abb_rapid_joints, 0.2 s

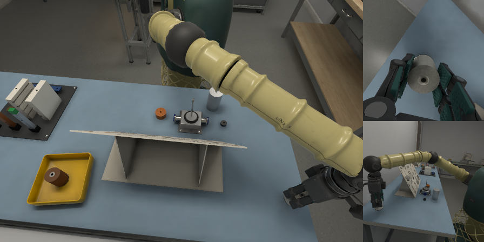R joints 116 8 53 50 -50 -84 33, 973 -39 946, 0 -1 -100, -2 -100 1, 43. Torso joints 455. Base. Camera 969 -422 1504, -52 19 -83, 31 95 3
MoveAbsJ [115.6,7.8,52.6,50.2,-49.6,-83.8,32.7], vmax, fine, tool0;
g_MoveTo 43.4;
Set_torso [455.5];
Set_base [0.0,0.0,0.0];

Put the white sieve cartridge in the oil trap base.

MoveAbsJ [120.3,11.5,53.2,58.9,-49.3,-83.6,36.2], vmax, fine, tool0;
g_MoveTo 33.7;
